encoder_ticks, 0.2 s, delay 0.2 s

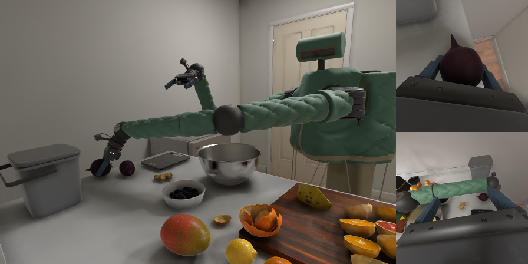R joints 71 22 -43 107 -114 66 11, 816 92 1291, 48 79 -38, 86 -51 2, 110. L joints 88 19 -97 46 62 -61 -121, 1181 236 934, 56 22 -80, 37 -93 0, 85. Torso joints 637. Camera 712 1186 1283, 1 -98 -20, -100 0 -5
2855,2299,1563,3266,747,2795,2168,110,3053,2265,948,2576,2757,1355,671,85,637

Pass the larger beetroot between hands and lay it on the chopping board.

2815,2297,1567,3237,867,2687,1909,110,3104,2346,962,2724,2780,1359,699,79,636
